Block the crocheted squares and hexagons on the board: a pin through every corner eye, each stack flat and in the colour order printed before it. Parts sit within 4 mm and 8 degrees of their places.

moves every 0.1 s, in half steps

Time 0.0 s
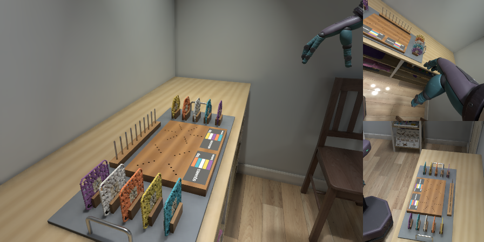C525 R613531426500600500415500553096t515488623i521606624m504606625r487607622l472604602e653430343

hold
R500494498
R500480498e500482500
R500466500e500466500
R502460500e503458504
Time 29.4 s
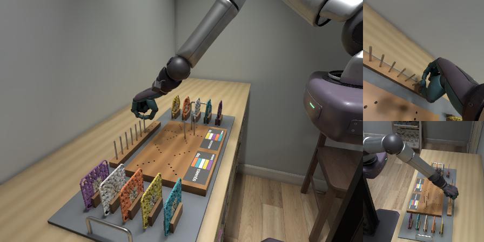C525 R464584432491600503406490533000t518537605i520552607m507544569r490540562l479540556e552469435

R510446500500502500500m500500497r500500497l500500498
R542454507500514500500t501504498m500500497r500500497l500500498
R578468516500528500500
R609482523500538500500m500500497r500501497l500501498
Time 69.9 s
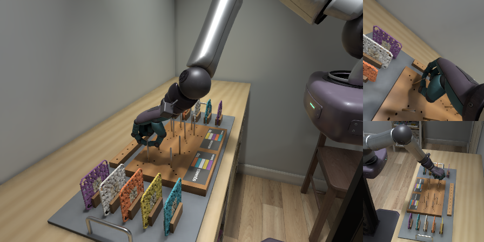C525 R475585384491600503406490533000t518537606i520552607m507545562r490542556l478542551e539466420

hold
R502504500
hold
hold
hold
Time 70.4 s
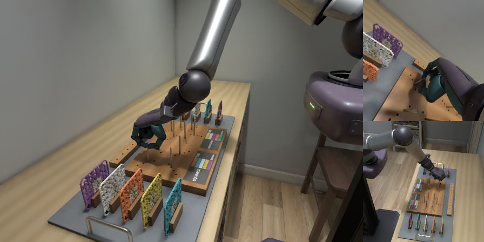C525 R475586384491600503406490533000t518537606i520552607m507545562r490542556l478542551e538467420

R502500500t501503499i500497499r500501500
R502498500t500501500i500499500
R502480500t500499500i500501500r500499500
R502460500t500497500i500503499r500499500e517468495
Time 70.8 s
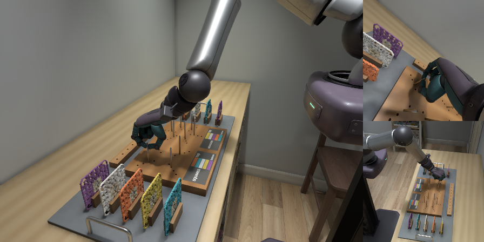C525 R475585384491600503406490533000t518536606i520553608m507545562r490542556l478542551e538467420

R502442498t500495501i500505499e527452492
R499436492t500494500i499508500m500499505r500500503l500498504
R495442481t500499500m500499506r500499504l500499503
R491456469i499503501m499500507r500499507l501498505
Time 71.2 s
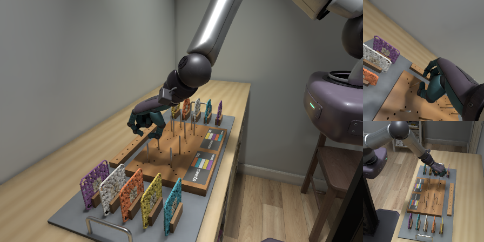C525 R474575383491600503406490533007t518531606i519561607m507544567r490541559l478540553e542458417

R494474475m499500506l501499503
Ri499500500m500500505r500500504
R502496498l500500502
Rm500500502r500500502
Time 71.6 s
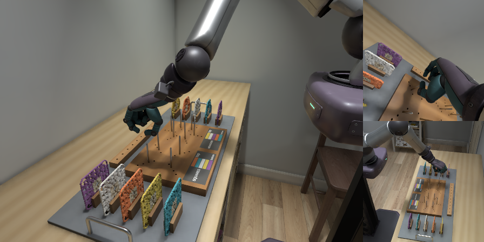C525 R473572379491600503406490533005t518532606i518562608m506544573r490541565l479539557e542456414

Rl500500502
hold
Rt500497504i499504506m500500504
Rt500485514i500518516m499504522
Rt501469517i502532516m498526543
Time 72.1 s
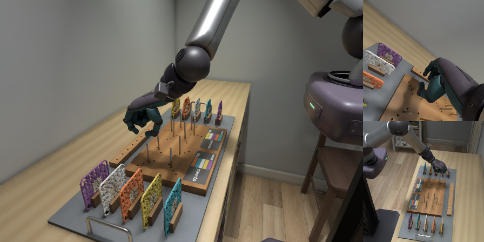C525 R473572379491600503406490533014t518527613i517569617m506543582r490541566l478539559e542456414

Rt498465512i507536508m499551544l501500501
Rt498472503i505521501m501551525
Rt497486498i504510498m502537506
Rt499494498
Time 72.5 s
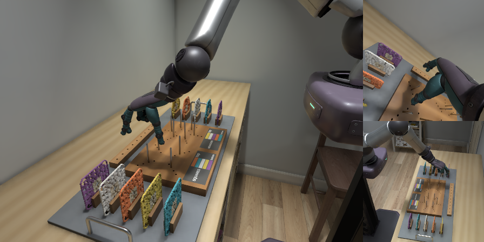C525 R473572379491600503406490533093t516491624i522602625m505595626r490541566l479539559e542456414

hold
hold
R510498515t499509501i500495500m500494500
R519498527500500502500t499517501i500488500m500488500
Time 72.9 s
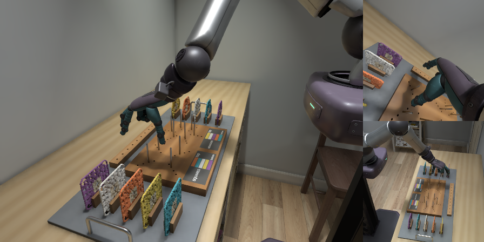C525 R473572380491600503406490533096t515490623i524602626m506604625r490541566l479539560e543455414

R529498544t500516501m500488500
R535498553501500504500t500513500i500494498m500488500e534494537
R541498564t500514500i500491499m500488500e544494546
R546498570501500504500t500514500i500487500m500488500
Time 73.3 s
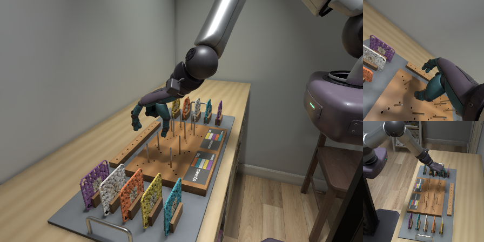C525 R479572388489599504406489533062t515511624i523589625m506587625r490541566l479539560e549454420

R549498575t500512500i500487500m500488500
R551498577501500504500t500509500i500488500m500488500
R549498579t500508500i500488500m500488500
R549500579503500504500t500509500i500489500m500488500e568500548
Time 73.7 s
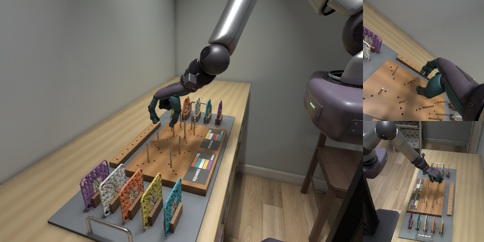C525 R487572402487599504407487533033t515524624i523571625m506572625r490541566l479539560e559453428

R551500579503500504500t500503500i500495500m500495500e572504547
R551500577t501504499m500498499r500500499l500500499e576504547
R551498577501500504500t500503500i500496500m500496500r500499500l500499500e577504540
R549498577501500504500l500500501e581504538
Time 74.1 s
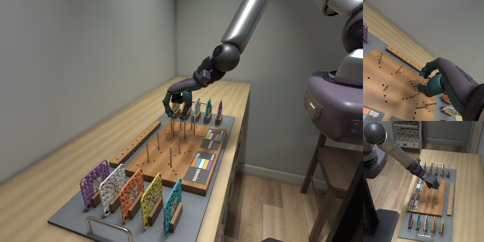C525 R496572416485599505407484533020t515530624i523565625m506565625r490540566l479539559e573453436

R551498577501500504500t500499500i501500500m500501500l500500501e585506535
R551498577501500504500t500505499i500498499m500498499r500501499l500501499
R551498577503500504500t500499500i500501500m501500500r500501500l500500499
R549500577503500504500t500503500i499498500m500497500r500500499
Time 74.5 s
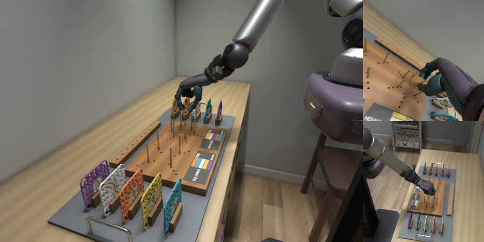C525 R504572428483598505407482533015t515532624i524563625m506563625r490540565l478539559e588455441

R549500577503500504500t501506498i499496499m500496499r500500497l501500497
R549498577501500504500t501507498
R551498577501500504500t500497501i501502501m500501501r500500502l500500501
R551498577501500504500t499499501i501502501m500501501r500500502
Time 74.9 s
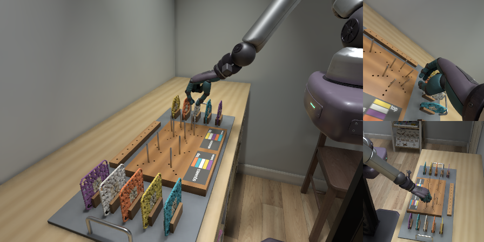C525 R513572444481598507408480532008t516537623i523560624m506559624r490540564l479539557e604457444

R551498577t500504499i500499500m500498499r500501499l500500499
R549498577503500504500t500498501i500499500m500501500r500500501l500500501
R549498577503500504500
R546502572
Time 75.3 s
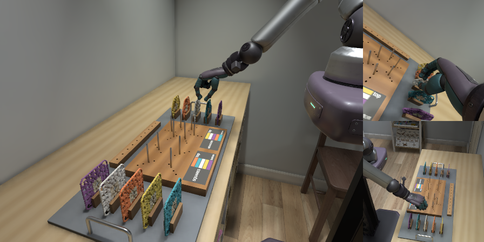C525 R522571458479597508408477532011t515534624i524561625m506561625r490540565l478539559e619463445

R538510559501500504500i500501500
R527522542
R518530525
R513532516
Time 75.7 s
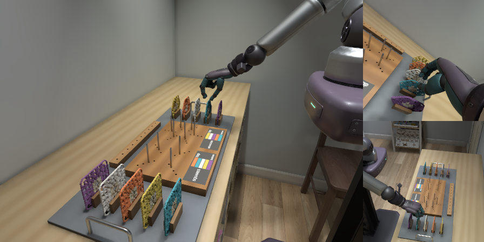C525 R527574466477597508408476532014t515533625i524561625m506561625r490540566l478539560e629471446

R505532507
R502530502
R500520498
R502510498
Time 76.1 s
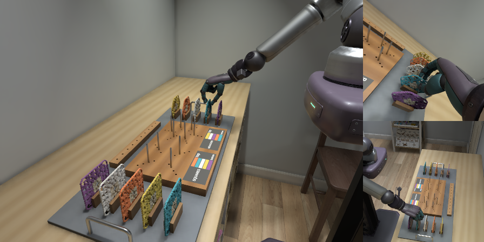C525 R528580468477597508408476532014t515533625i524562625m506561625r490540566l478539560e630476448

hold
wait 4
R499498496
hold
hold
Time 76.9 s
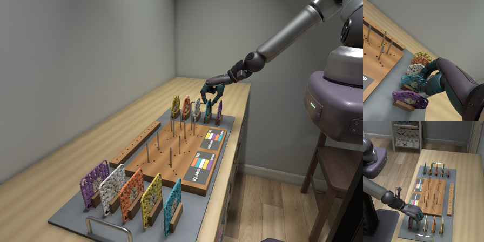C525 R529580468477597508408476532014t515533625i524562625m506561625r490540566l478539560e630477448

hold
R500498498t500506500i500496500m500495500
hold
Rt500506500i500496500m500495500
Rt500506500i500495500m500495500
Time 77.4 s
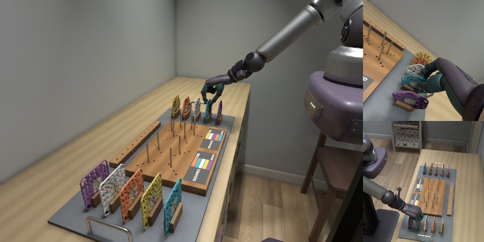C525 R528580468477597508408476532004t515538625i524558625m506557625r490540566l478539560e630476448

Rt500501499m500499500
Rt500502499i500498500m500499499
Rt500510497i499498499m500496498r500500499l501500499
Rt501517495i499495498m499493497r500500497l501500497
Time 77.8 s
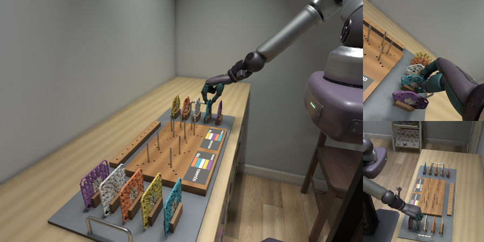C525 R528580468477597508408476532002t515539625i524556626m507556625r490540566l479539559e630476448

R500496498t502521493i498493497m499491496
R500478498t502519493i498492497r500500497l501500497
R500454498i498491496m499490495r500500497
R500430498r500500497l501500498
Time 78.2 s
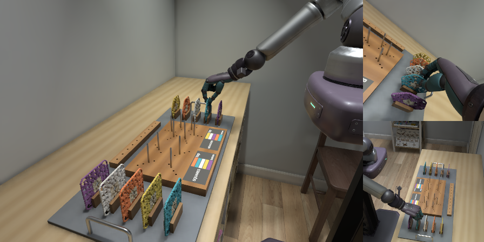C525 R528577468477597508408476532000t515541625i523556625m506556626r490540562l479539556e630473447

R502412498r500500497l500500498
R501390496
R499382496500500498500m500491496r500501497l500501498
R485404484500496486500
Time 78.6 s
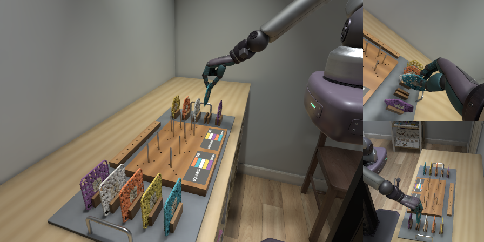C525 R529559468477597508408476532000t515541625i523556625m506555625r490540559l479539553e631459438

R471442472498492472500
R459480462498490462500r499501499l500501499
R455504459497490458500
R455514459499488456500
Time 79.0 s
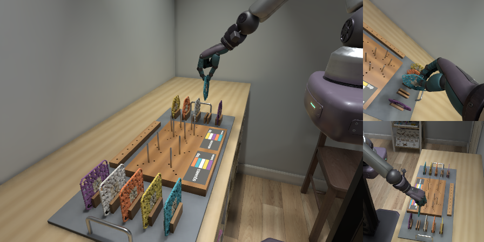C525 R524553463494600506404492528000t515541625i523556625m506555625r490541557l479541552e610441429

R455516459499488456500r500501499l500501499e339456443
R457516458499488456500e349474443
R455518457497488456500
R457520456499488454500
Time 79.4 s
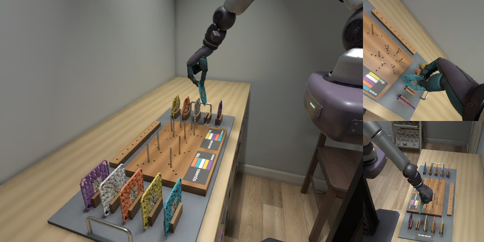C525 R517556456520598504404519521000t515541625i523556625m506555625r490542556l478542551e583436421

R457520456499488454500
R457522456499488454500
R456522454499488456500
R457524456497488456500
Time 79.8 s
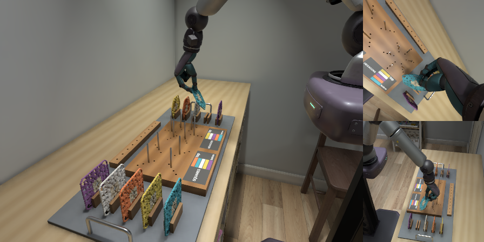C525 R510560449547588505412546513000t515541625i523556625m506555625r490542556l478542551e563440415

R457524456497488456500
R459526456497488454500
R459526456499488454500
R458526454499486454500
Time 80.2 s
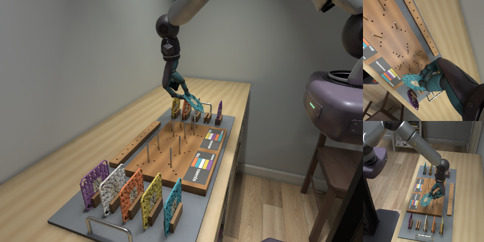C525 R502564440571569508430571505000t515541625i523556625m506555625r490542556l478542551e547451413

R460526456497488456500
R460526456497488456500
R462526455497488456500
R463526457497488456500
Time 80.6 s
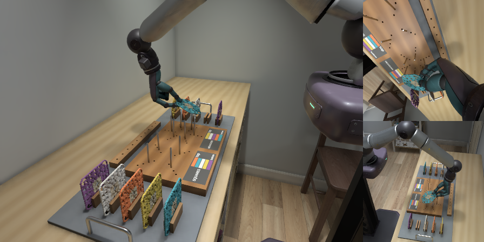C525 R496568434585551512449586500000t515541625i523556625m506555625r490542556l478542551e531467409

R465526459497488458500
R475530468499492466500
R484532478498494478500
R494522489500496488500
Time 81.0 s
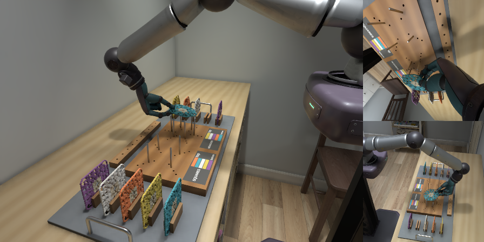C525 R489573427594528517473596495000t515541625i523556625m506555625r490542556l478542551e521486404

hold
R502502500
hold
hold
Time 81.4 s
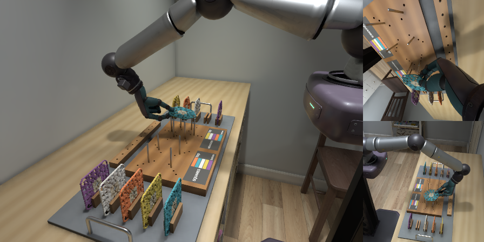C525 R489575426595526519475597495000t515541625i523556625m506555625r490542556l478542551e520489403

hold
hold
R504498501
R505498503
hold
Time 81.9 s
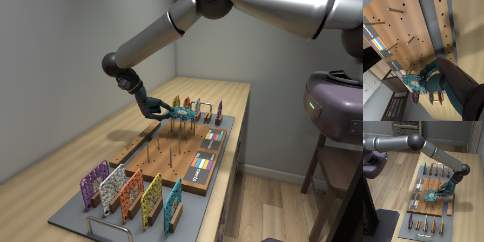C525 R489574427595526519475597495000t515541625i523556625m506555625r490542556l478542551e520489403

hold
hold
R504508497498498498500
R503516495497496494500
R503524495
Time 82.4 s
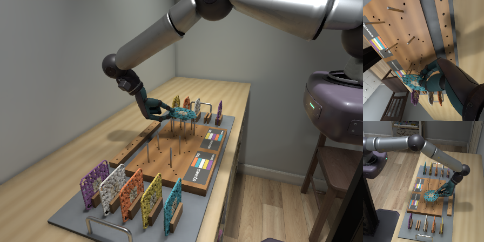C525 R489575427595525519475597494000t515541625i523556625m506555625r490542556l478542551e520490403

R504524499
R504526501
R504528501
R504532499497500509500
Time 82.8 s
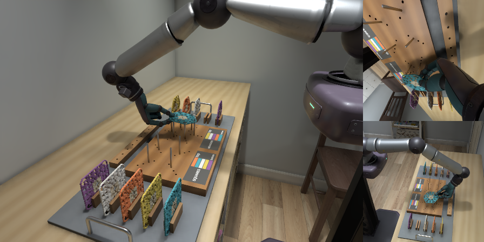C525 R490581426595524520477597494000t515541625i523556625m506555625r490542556l478542551e519495403

R506532501495500519500
R507530503494500525500
R506526501496500523500
R504518499496500515500
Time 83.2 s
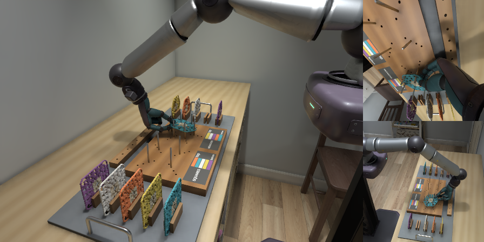C525 R490586426592534519467594491000t515541625i523556625m506555625r490542556l478542551e521490405

hold
hold
R502498502500500502500
hold
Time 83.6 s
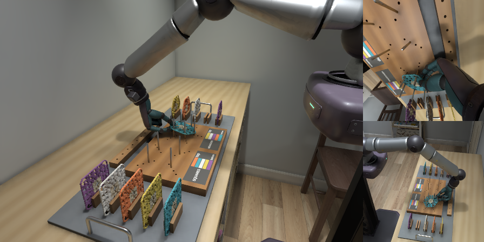C525 R490588426590538519463592490000t515541625i523556625m506555625r490542556l478542551e521489406

hold
R507500503497502517500t501514495i499494498m500493497r500501500
R509500505495502531500t500505498i500498499m500498499
R509502505493502542500t500499500i500501500m500501500r500499500
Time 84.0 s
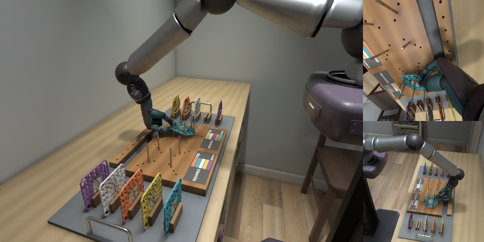C525 R490589427587546518455589489001t515540625i524556625m507556625r490543556l478542551e524484408

R504504501491502546500t500497500i500503500m499503500r500499500
R489506498491502546500t500496500i500505500m500505500
R479504497491502546500t500492500i500507500m500506500r500500503l500498504
R489504498491502546500t500494499i500505500m500503499r500499504l500499503e547458541
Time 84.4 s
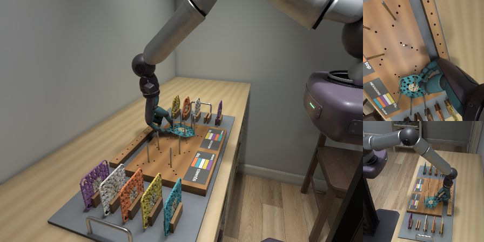C525 R489590427574566515435575486009t515536625i524560625m506560626r490542556l478542551e531472413

R508504501491502544500t500497499i500499500r500499507l501498505
R523504504492502538500i500498500m500499500l500500503
R521500503495502529500r500500504l500500503
R504484499497502519500l500500502
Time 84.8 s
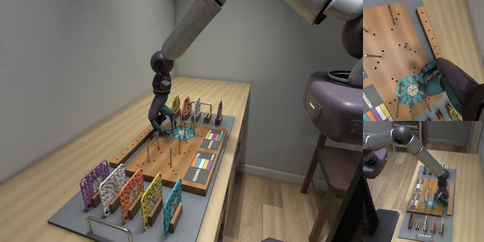C525 R489592427555583511418556484014t515532624i524562625m506561625r490540564l478540556e540465420

R487462496498504514500r500500502
R485436496501512520500l500500501
R494418501502518528500l501500501
R508414511501522534500
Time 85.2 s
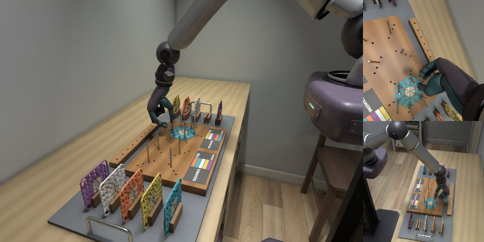C525 R487583426543590508411543489014t515532624i524562625m506561625r490540566l478540559e546457419

R514420526502524538500
R526446561502524540500l500499501
R537470593502524540500
R547488616502526538500
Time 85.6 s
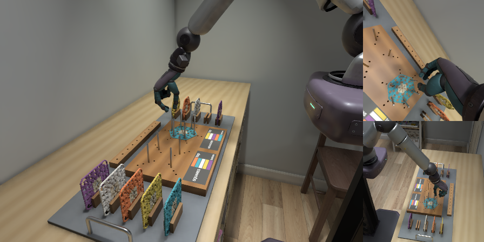C525 R490572435521598505402521504014t515532624i524562625m506561625r490540566l479539560e560447423

R552496623502526538500
R552498623502524540500
R552498623502524540500
R550498622502524540500
